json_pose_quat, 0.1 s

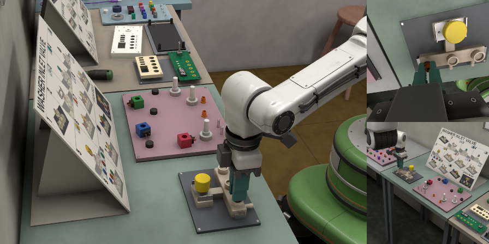R 870 187 50, 0 0 -100, -42 -91 0, 10. Base. Camera 1449 757 744, -51 -66 -55, -80 60 2
{"arm": {"position": [0.870, 0.187, 0.050], "rotation": [0.000, 0.977, -0.215, -0.001], "gripper": 0.010}, "base": [0.000, 0.000, 0.000]}

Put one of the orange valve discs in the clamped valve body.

{"arm": {"position": [0.870, 0.187, 0.046], "gripper": 0.000}}
